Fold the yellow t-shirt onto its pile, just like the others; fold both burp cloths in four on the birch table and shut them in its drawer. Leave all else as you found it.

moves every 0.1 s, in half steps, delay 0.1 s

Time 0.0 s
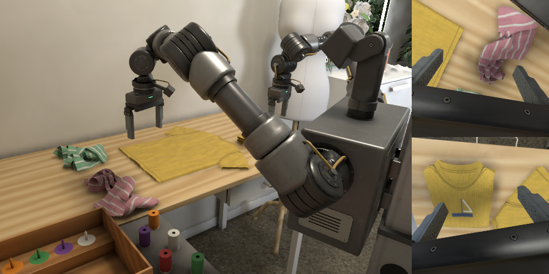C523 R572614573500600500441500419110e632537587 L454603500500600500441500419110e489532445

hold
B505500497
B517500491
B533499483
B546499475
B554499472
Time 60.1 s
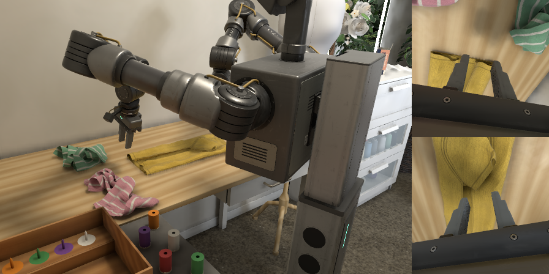C523 R504626571482597519578525443035e533520602 L430628533482596519436474572035e427538466

hold
hold
hold
hold
hold
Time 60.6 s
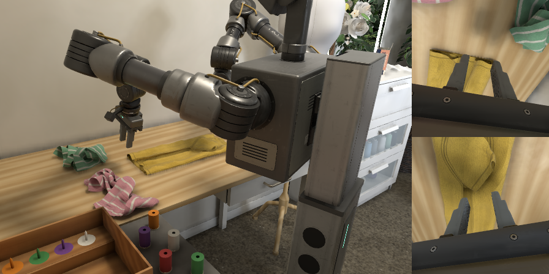C523 R504626571482597519578526443035e533520602 L431628534482597519436474572035e427538467

R491500492502492499500 L501500504497510500500
R479498481503484497500 L502500509494520502500
R469498474505478496500 L503500513491526502500
R466500471507476497500 L503498516491528502500
R462502469507474497500 L502498519490530500500
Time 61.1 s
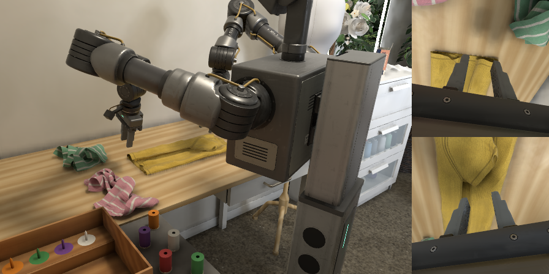C523 R500626568482596519584525452035e529520598 L431628536484597517446477581035e429538470

R458502464506474495500 L503500520490532500500
R453500461506472495500 L503502520490534500500
R451502458506470495500 L503502523491534502500
R447504456507470497500e462502449 L504504525490536500500
R445506457507470497503e462504446 L504504525490538500503
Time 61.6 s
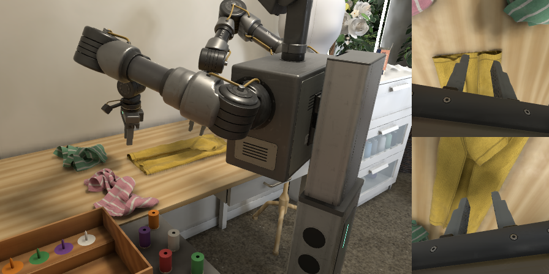C523 R490626559481596520594524474035e520521587 L432628541487598513470483594035e432537477

R445508457509468495500 L504508525490538500500
R444510455508466494500 L504508525492540499500
R445512457508466494500 L503512523492540499500
R445516460509468495500 L502512524492540499500
R446518461509468495500 L502516522492540499500
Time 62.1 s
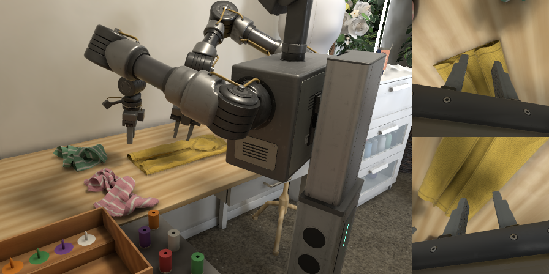C523 R477629548480596521598520501038e511524574 L432631547492599509503491600038e436538485

R447518463509468495500 L502516522490540498500e526504538
R450520463508466494500 L503518520492540496500e525502534
R453522466509466495500 L503518520493540498500
R456524471507468497500e476540470 L503520516493540498500
R458524473507470497500e477550480 L501522514493538498500
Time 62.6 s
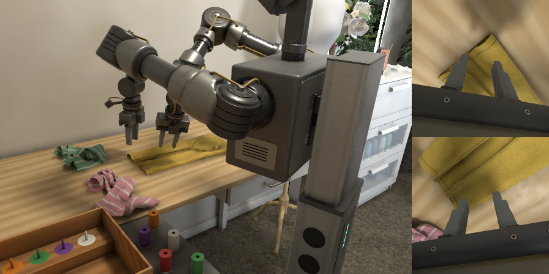C523 R464634540479595523595514529038e505530563 L433635552496600504535498594038e442539493

R460524476508470494500e479554486 L501522514493538495500
R463524479508470494500e481548479 L501522514493536495500
R468524482509472495500e484540477 L502522512495536497500e516522523
R472524481509472495500e485536478 L500520510496534495500e513528520
R476520486507474497500e487536484 L499518508496532495500e509532518
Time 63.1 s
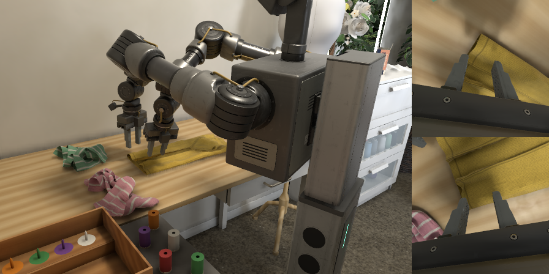C523 R456639534478594524585507552038e500541558 L433640555500600499562501578038e446544499

R477520488506476495500 L501518507496530495500e508534517
R481518492506478495500 L501516507496528495500e511530517
R487516493506480495500e494520487 L501514504497526497500
R492508493504486499500e496516495 L501508502499516498500
hold
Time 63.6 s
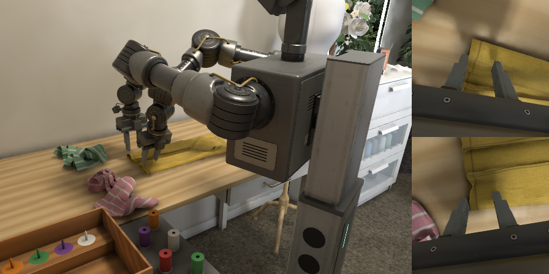C523 R451644532477594525574500567038e499547555 L433644556503600496579500561038e448550503

R500500500 L500500500500502500500
hold
hold
hold
R500504500502500499503 L500502500500500500503
R500508500 L498506501
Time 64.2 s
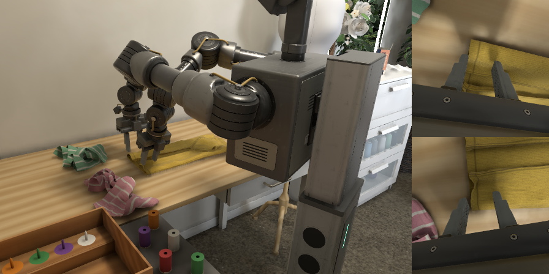C523 R451644532476594525573500568038e499548555 L433644556503600496580500560038e448550503

R500516500500502497500 L497516500500500497500
R499520498500504497500e496524495 L497522500
R497526497501504494500e495542497 L497528500502500496500
R497528497e494554499 L497530500503500497500
R497528500502502496500e497558503 L496528498505502496500
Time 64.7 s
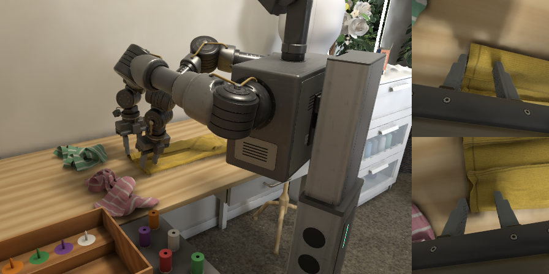C523 R450648531480594526574498567041e498555554 L433649556505600497580498560041e448554503

R500526500502502496500 L497526500
R502520499502502496500e497546497 L499520498
R500512500502502496500e502536499 L500512500502500499500
R503512500
hold
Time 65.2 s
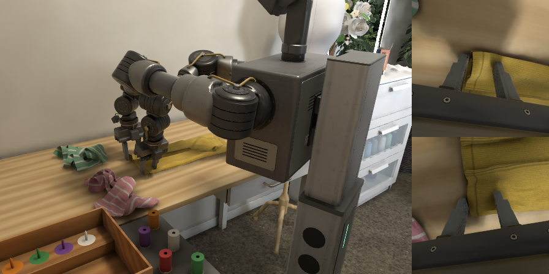C523 R450652531482595527575495566042e497564554 L432653556507600499580495559041e447557502

hold
hold
R501506502500500500495 L501502502500500500495
R503506503500500500490e500494500 L503504503500500500490
R505508503e500490503 Le504508502
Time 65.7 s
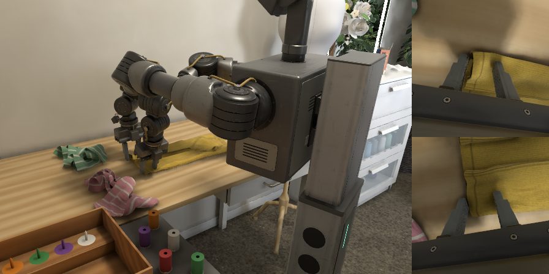C523 R450653531483595528575494566033e497564554 L432653556507600499580495559040e447557502

R505508503500500500492e499488498 L504502505498500501490
Re500496500 L504504502498500501494
R501508502500500500495 L504502502499500498490
R504508502 L503504503
R504508502497500500493 L503504503500500500494
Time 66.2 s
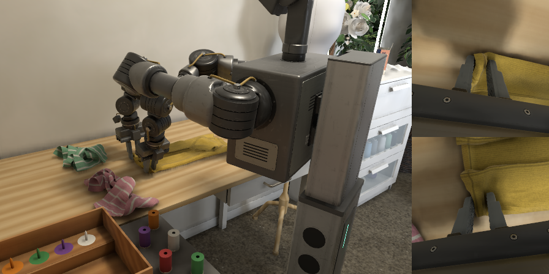C523 R451653532483594529575494565021e497562554 L433653557508600499580494559021e447558503

R504508502
R504508502497500500494 L503504503498500501494
R504508502 L504504502
R504508502500500500495 L505504503500500500496
R505508503 L505504503500500500500
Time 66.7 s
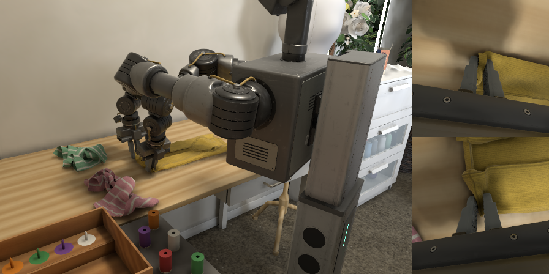C523 R452653533483594528575494566009e497562556 L434653558507600499580495559008e448558503

R505508503500500500495e499498506 L505504503
R504508505497500500495e502496506 L505504503
R505508506e499494506
Re501500507 L503504503
hold
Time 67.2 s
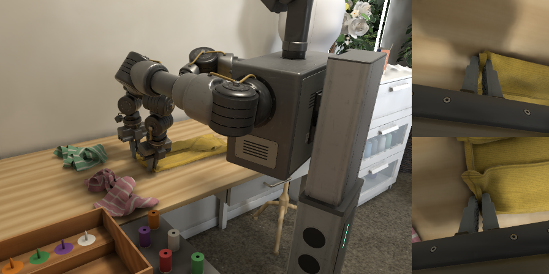C523 R453653533483595527575495566008e498560556 L435653558507600499580495559008e449558504

hold
R501508502
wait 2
R505500503 L503496503
R507492505 L507488505
R509480508e503472510 L509476508
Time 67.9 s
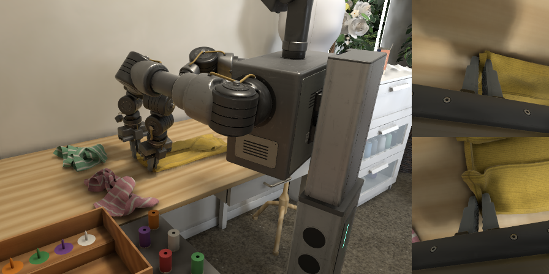C523 R454652534483595527575495566008e498560557 L435653559507600499580495559007e449557504

R512468508500502500500e503456507 L512466508
R516460510501502502500e505450509 L516458510501500502500
R517454512500502503500e508446517 L520454512
R522450515e512440521 L522450515
R526446520498502501500e513438520 L525448518
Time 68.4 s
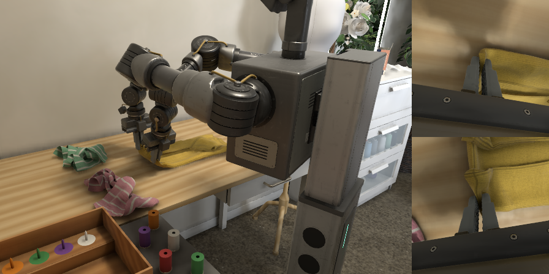C523 R457643536482594527576496565008e499548561 L439643561506600500580495559006e450551505

R530444522e519428521 L530444522501498502500
R533442522498504501500e522428521 L534442524
R537444524 L534444524
R538444526498504501500e528436529 L537444527503500500500
R541450529e532432523 L541450529
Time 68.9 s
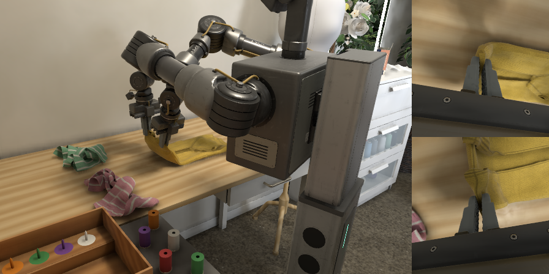C523 R465629542481594527578498563008e505532567 L447630567506600501580495560006e455542507

R541452529500502500500 L541452529
R541458529500502500500 L542458527501500502500
R541462529500504503500 L541462529501498502500
R538468528 L538470528
R536472525 L534474527
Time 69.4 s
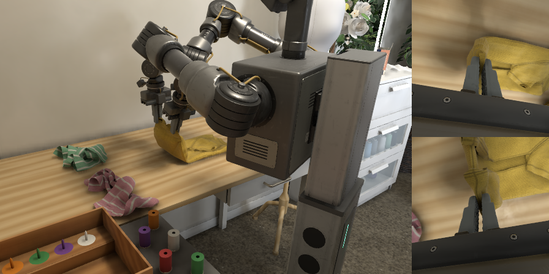C523 R475619549480594527579499561008e512521574 L456620574505600502579495561006e463537512

R533480522500502500500e527466517 L532478523501500502500
R529484520e526460507 L529484520
R524488517e521466504 L522488515
R517490512 L517490512
R511496507 L511494507
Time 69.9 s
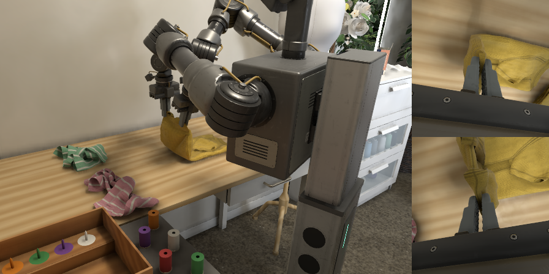C523 R481615554480594528580499561008e518514577 L463616579504600502579495561006e469535515

R504498502
hold
hold
hold
hold
hold
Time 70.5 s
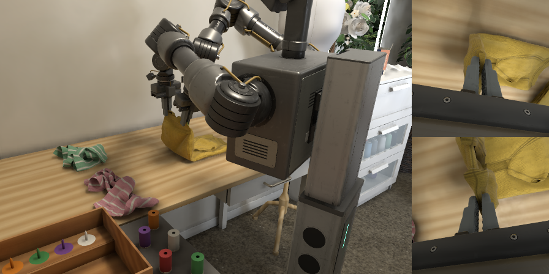C523 R482615554480594528580499561008e518513578 L463616579504600502579495561006e470535515

R499500498 L497500497 B500500499
R497500497 L496500495 B500500496
R496500495 L493500495502498499500 B500500493
R495500494498498501500 L495500494 B500500490
R494500492 L491500492500496500500 B500500488
R491500489500496500500 L487500487 B500500486
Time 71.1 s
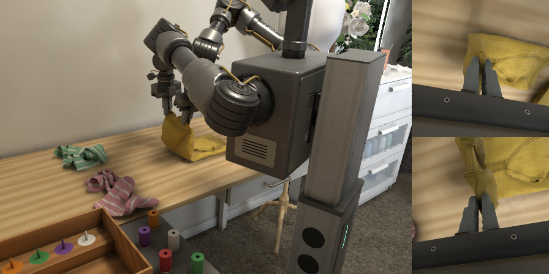C523 R482615555480594527580500559008e520514578 L464616580505600503580494559006e468535516

R489500486500496500500 L485500484500496500500 B500500484
R485500484500494500500 L480498478500494500500 B500500481
R482500481500494500500 L476498476500492500500 B500500479
R480500478500492500500 L472500474500492500500 B500500479
R477498475500492500500 L472500471500492500500 B500500478
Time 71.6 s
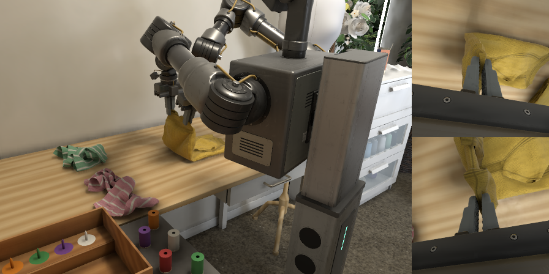C523 R484615557481594528582499558008e525514578 L467616582504600503581495558006e464534519

R473498473500490500500 L467500468500492500500 B500500476
R475500472500490500500 L465500466500490500500 B500500475
R475500472498490501500 L464500465500490500500 B500500476
R473500470498490501500 L464500465500490500500 B500500476
R471500470500490500500 L463498463500490500500 B500500477
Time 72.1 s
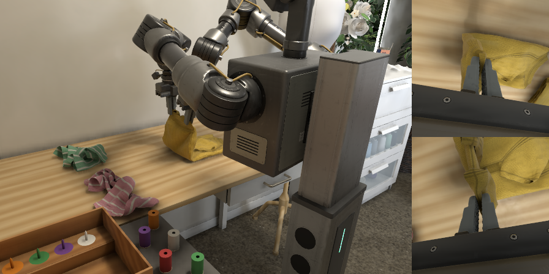C523 R485615557481594528582500557008e530515577 L468616583504600503582495557006e457532521

R471500470501490502500e483500470 L463500463500490500500 B500500477
R472500471501490502500 L463500463500490500500 B500500478
R473498473500490500500 L464500465500490500500 B500500479
R475498472500490500500 L464498468500490500500 B500500482
R476500473500492500500 L468498469500490500500 B500500484
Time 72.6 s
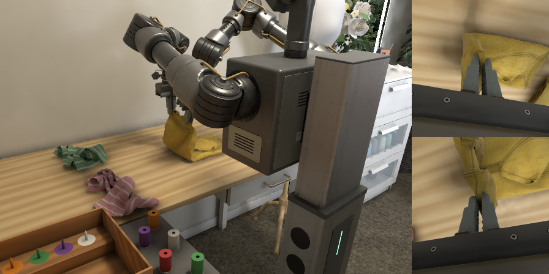C523 R485615557481594528582500557008e534516573 L467616583504600503582495558006e450532522

R477500475500492500500 L469500471500492500500 B500500486
R480500478500492500500 L473500473500494500500 B500500487
R482500481 L477500478498494501500 B500500490
R486500486500494500500 L482500481498494501500 B500500493
R487500487 L485500484 B500500496
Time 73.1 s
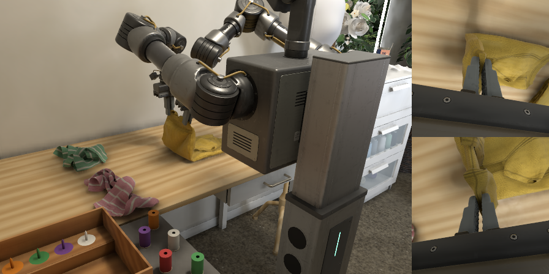C523 R483615556480594528581500558008e535517570 L465616581504600503581495559006e445532522

R491498489500496500500 L486498486500496500500
R492500491 L488498489
R495500494500498500500 L492500493
R496500495 L496500495500498500500
hold
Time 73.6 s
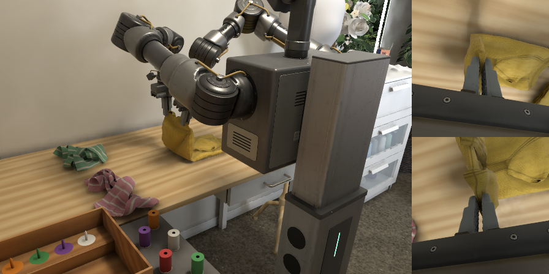C523 R481615554480594528580499560008e534517569 L463616579504600503580495560006e443532520

hold
hold
hold
R512496508498500501500 L512498508e515490509
R521494517498500504500 L522496515e528480516
R530492522 L533492522500500503500
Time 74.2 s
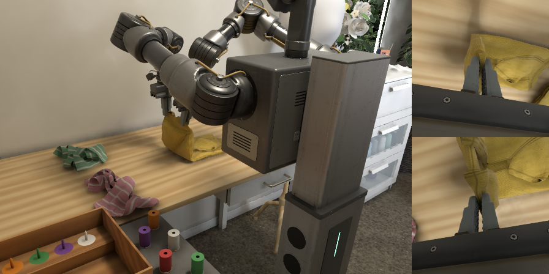C523 R482615554479594527580500560008e536517571 L464616579504600503579495561006e445530521

R534492524498500507500 L536490522498502504500
R538492526496498508500 L537490524499502506500
R541492529496498508500 L538494528499502506500
R544496529496498508500 L543498532499500506500
R545500531495500509500 L546500532499500506500
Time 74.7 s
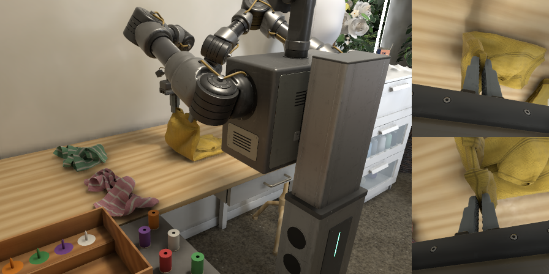C523 R491613560474593525579506561008e544514582 L472614586500600502580498560006e455528528

R545504531495500509500 L545504531
R544508529495500509500 L542508527498502504500
R538510526496498508500 L538510526498502504500
R533512522498498507500e536506535 L533510522
R525510518497498505500e528504526 L526510520500500503500
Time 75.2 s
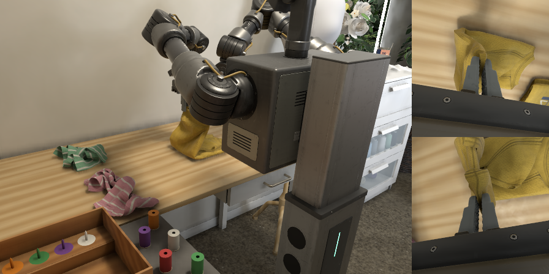C523 R501615568466592521578514561008e555516594 L482615593497600501580502560006e467530535

R518508513498500504500e522506521 L518508513500500503500
R511504507 L511504507
hold
hold
L499500498
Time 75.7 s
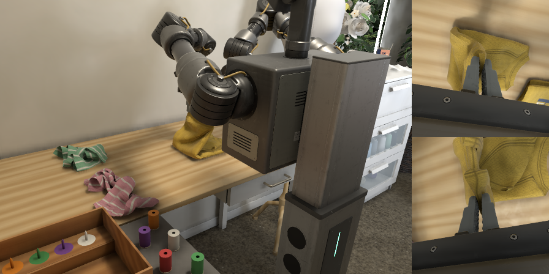C523 R504616570464591520577517561007e558517596 L486617595495600500580504560006e471532537

hold
L499500498 B500500499
R499500498 L496500498 B500500497
R496500498500498500500 L495500497500498500500 B500500494
R493500495 L493500495 B500500490
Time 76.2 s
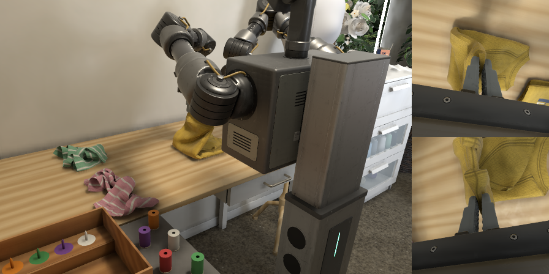C523 R504616570465591520577517561007e558517596 L486617595495600501580503559006e471532538

R492500493498498501500 L491500492500498500500 B500500487
R489500493498496501500 L487500490500496500500 B500500485
R485500491500494500500 L482500487500494500500 B500500482
R480500488500494500500 L475498484500494500500 B500500480
R478500485501494502500 L469498481500494500500 B500500479
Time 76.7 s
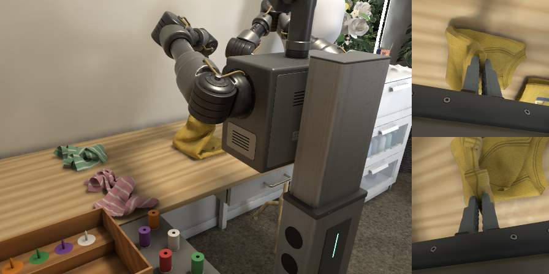C523 R507616572465591520579517560007e563518596 L489617597495600501581503558006e470531541

R473498483501492502500 L467498478500492500500 B500500478
R472498481500492500500 L466500476500492500500 B500500477
R471498480500492500500 L463500476500492500500 B500500476
R468500479500490500500 L462500474500490500500 B500500476
R468500479500490500500 L460500473500490500500 B500500477
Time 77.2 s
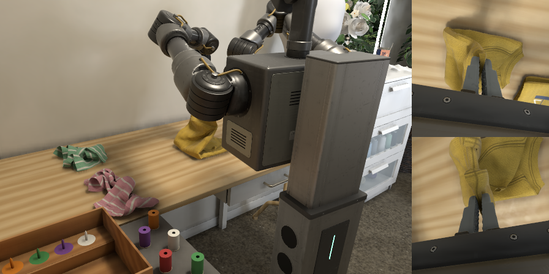C523 R508616572465591522580517558007e568519593 L491617598495600501583503556006e466531545

R468500479500490500500 L459500474500490500500 B500500479
R468500479498490501500e479500486 L459500474500490500500 B500500480
R469500481498490501500e482498487 L462500474500490500500 B500500482
R472498481500492500500e480500488 L464500475498492501500 B500500484
R476500483500492500500e483506491 L467500478498492501500 B500500487
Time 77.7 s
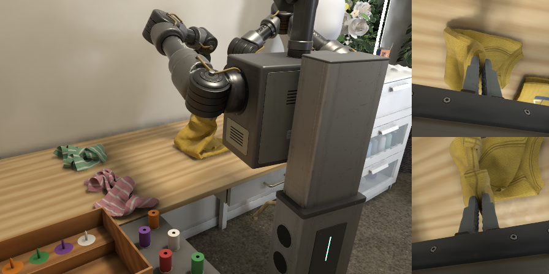C523 R507616572465591521579517559007e571519590 L490617598495600501582503557006e461530548

R478498485500494500500 L469498481500494500500 B500500489
R480500488500494500500 L475500484500494500500 B500500492
R483500488500496500500 L480500488
R487500490500496500500 L484500490500496500500e487492490
R489500493500496503500 L487500490500496500500
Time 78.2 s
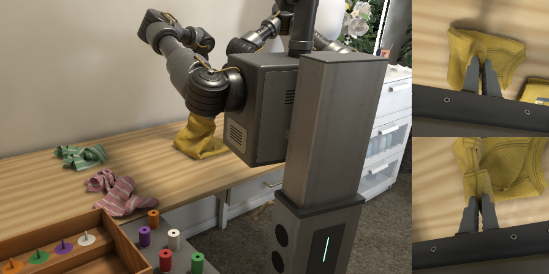C523 R505616571465591520578517560007e571520588 L488617596495600501581504558006e457530548

R493498495 L491498492
R495500497500498500500 L495498497
R499500498
hold
hold
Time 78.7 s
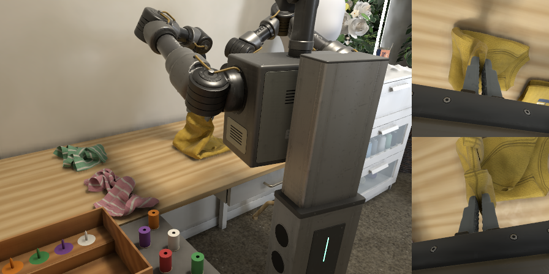C523 R504616570464591520577517562007e570520588 L486617595495600501580503560006e455529547

hold
hold
R509504505 L509504505
R517508512498500501500 L519508511500500503500e530500512
R527512517498500504500 L527514517498500504500e547496517
R531516519 L529516520497502505500e552498520
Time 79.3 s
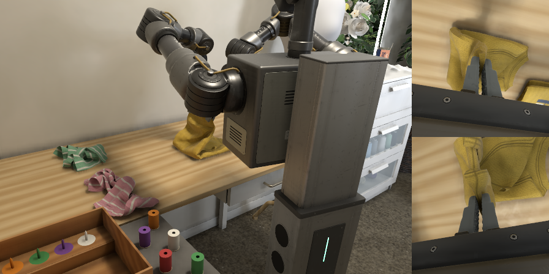C523 R506618572464591519577518562007e573522590 L488618597494600500580505560006e460529548

R533520522498500504500 L533520522497502505500
R533528522498498504500 L533526522497502505500
R534536524497498505500 L534536524498502507500
R538540526498500507500 L537540527498502507500
R540544527498500507500 L538544526498502507500
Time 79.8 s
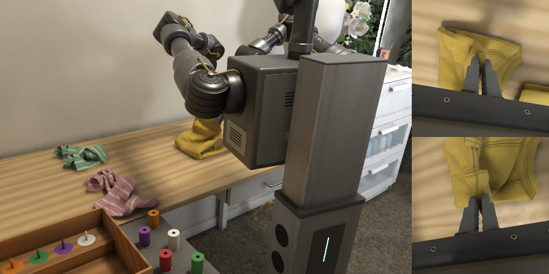C523 R514625577460590517575522562007e582529598 L496625602489599498581510558006e473533555

R538546526498500507500 L537548524498502507500
R534550524498500507500 L533550522498502507500
R530552522 L530552522496502508500
R528550519498500504500e541548526 L528550519498500507500
R522548515497498505500e537548521 L525548516498500507500
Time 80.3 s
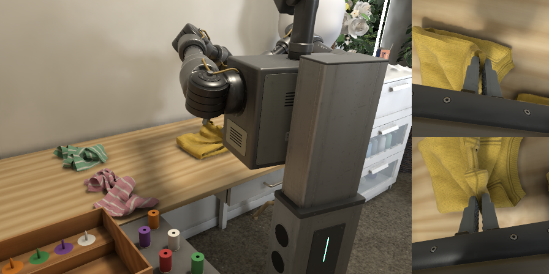C523 R522636583456588516574526562007e593541606 L504637608483598495581517557006e489544561

R520542512e535546518 L518542513499500506500
R516538510499500506500e534548517 L516538510499502506500
R513530507e527536512 L512530508498502504500
R509524505500500503500 L509524505
R505514503 L504512502500500503500
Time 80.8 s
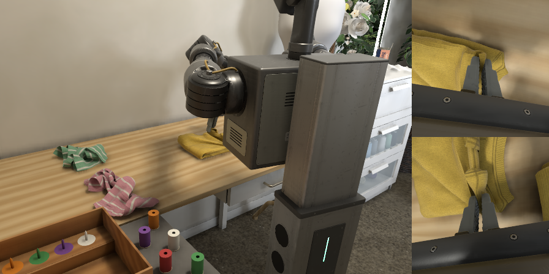C523 R526645585452587515573529562007e600551610 L508645610480598493580521556006e499552563

hold
hold
hold
hold
R501498502498500501510 L501500502500500500504
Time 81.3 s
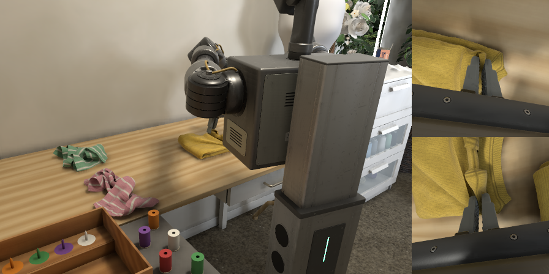C523 R526646586452587515573530562007e600552610 L508646610479598494580521556006e499553563

R501498502498500501513 L503500503500500500514
R504498502 L505500503
R504498502500500500515 L505498503500500500510
R505498503 L504498502
R505498503500500500510 L504498502499500498509
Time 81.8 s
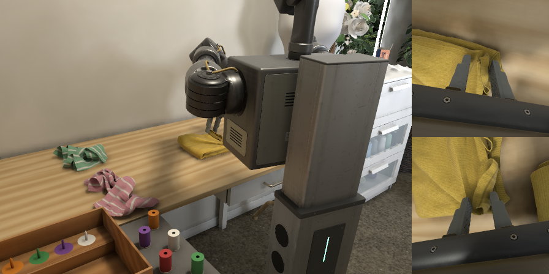C523 R527645586452587514573530562030e602552610 L509646611479597493580521556031e501553563

L505498503
R504498502 L505496503
R501490502502500496500 L504488502502500499500
R500478500503500495500 L500478500503500497500
R495466497504502492500 L495466497503500495500
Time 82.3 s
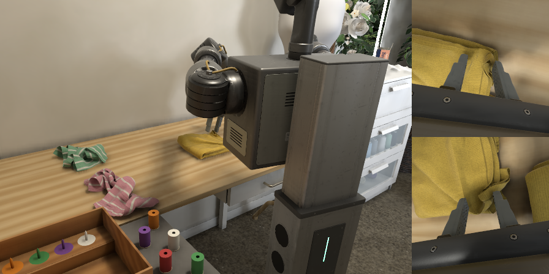C523 R528643587453587515573529562040e602549610 L510644612480598494580520556040e501552563

R495460494504502489500 L492460493504498492500
R491454492506502485500 L488454492502498490500
R486452488507502484500 L486452488503498488500
R476454483507504484500e427428456 L478452485503498488500
R471458480507504484500 L471456480504498486500
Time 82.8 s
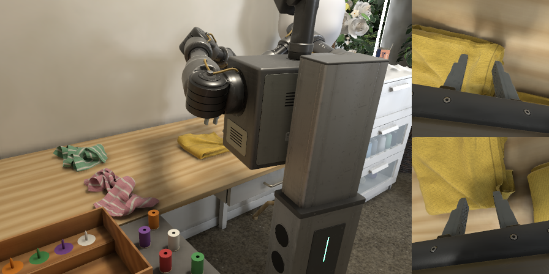C523 R525633585463591520577518561040e590535603 L507633610488599496581512558040e488542561

R466464476506504482500 L466462473503498488500
R463470473506502482500 L462468472504498489500
R462478472506502485500 L462476472502498490500
R463484473506502488500 L463484473502498490500
R467488475504502489500 L470488478501500492500
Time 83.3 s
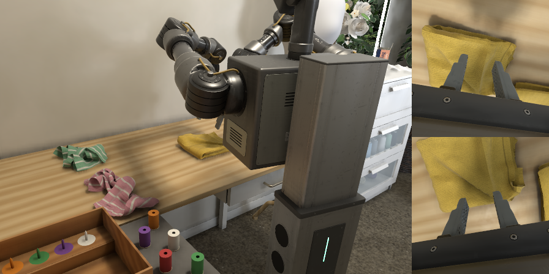C523 R517626578476594526580504560040e572525591 L498626603497600499581503559040e469536555

R475492482504502492500 L475492482502500493500
R486496488
hold
R500500500500500500500 L502500499
hold
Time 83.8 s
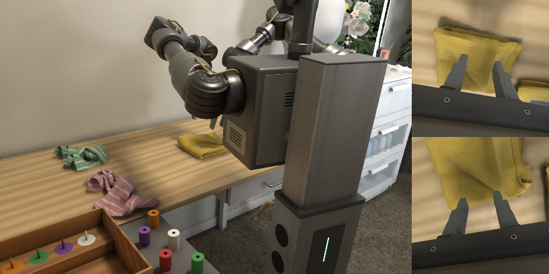C523 R513625576479594527580500559040e567524587 L495625601500600500581500559040e463536552

hold
R509502505 L508502507
R520506512498500501503 L520506512498500501503
R532510521 L532510521497500503500
R537514524497500503505 L537514524497500503505
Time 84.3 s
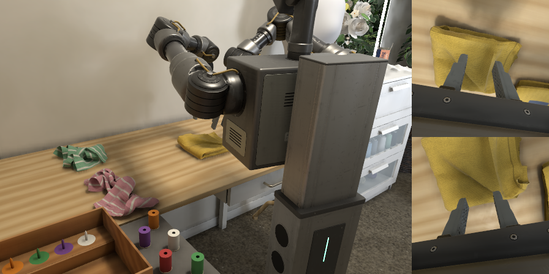C523 R516626578479594527580501559043e570525589 L498626603499600499581501559043e467537554

R541518526497500503500e541510532 L541518526497500503500
R540522524495500504500e543514532 L540522524497500503500
R540526524494500502500 L540526524495500504500
R540530524494500502504 L538530526494500502504
R535534521 L534534524
